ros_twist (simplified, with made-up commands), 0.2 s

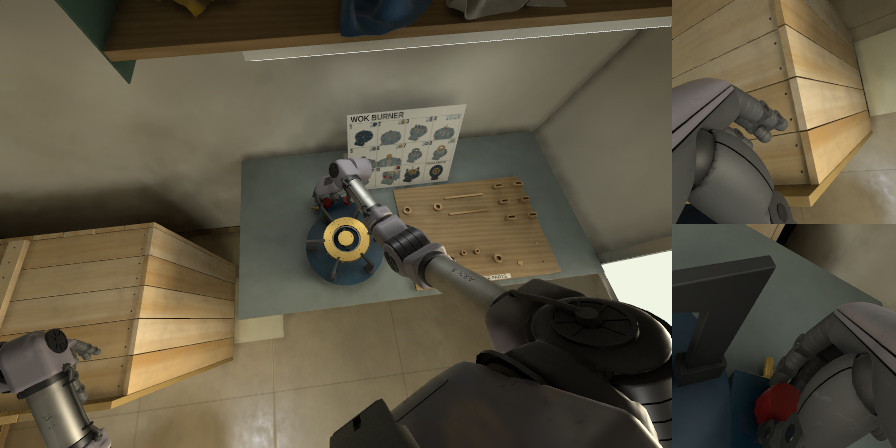R 580 -218 62, -7 2 -100, 64 77 -3, 26, tips 15 26 124, 22 66 125, 5 67 126, -12 43 55, -28 40 51. L 411 524 252, -54 21 -81, -84 -13 52, 96, tips 15 12 123, 26 -105 124, 5 -106 125, -16 -106 122, -40 -102 103. Base. Camera 208 -29 904, 31 -19 -93, -53 -85 0

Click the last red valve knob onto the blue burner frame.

right_twist: {linear: {x: -0.004, y: 0.000, z: -0.019}, angular: {x: -0.02, y: -0.07, z: 0.00}}
right_gripper: {position: 0.011}
right_thumb: {thumb_x: 0.000, thumb_y: 0.000, thumb_z: 0.000}
right_index: {index_x: 0.000, index_y: 0.000, index_z: 0.000}
right_middle: {middle_x: 0.000, middle_y: 0.000, middle_z: 0.000}
right_ring: {ring_x: 0.000, ring_y: 0.000, ring_z: 0.000}
right_little: {little_x: 0.000, little_y: 0.000, little_z: 0.000}
left_twist: {linear: {x: 0.000, y: 0.000, z: 0.000}, angular: {x: 0.00, y: 0.00, z: 0.00}}
left_gripper: {position: 0.096}
left_thumb: {thumb_x: 0.000, thumb_y: 0.000, thumb_z: 0.000}
left_index: {index_x: 0.000, index_y: 0.000, index_z: 0.000}
left_middle: {middle_x: 0.000, middle_y: 0.000, middle_z: 0.000}
left_ring: {ring_x: 0.000, ring_y: 0.000, ring_z: 0.000}
left_little: {little_x: 0.000, little_y: 0.000, little_z: 0.000}
cmd_vel: {linear: {x: 0.000, y: 0.000}, angular: {z: 0.00}}
